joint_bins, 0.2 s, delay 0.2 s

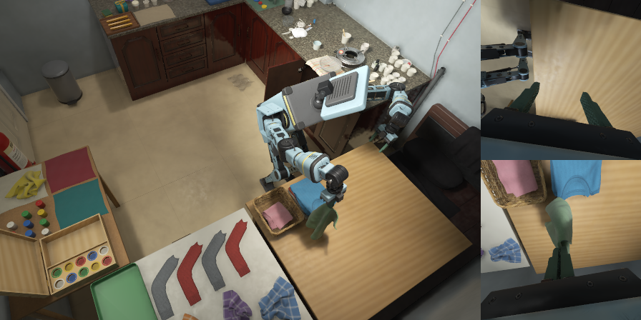R joints 151 21 -88 34 95 -106 6, 684 -295 1091, 18 5 -98, -14 99 2, 3. L joints 134 73 -84 121 113 -86 -40, 430 283 908, 0 -34 -94, 100 0 0, 79. Torso joints 278. Base. Camera 1044 -974 2361, -49 27 -83, 45 89 3

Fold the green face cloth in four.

130 123 130 125 128 124 124 0 128 128 128 128 128 128 128 184 128 128 128 128
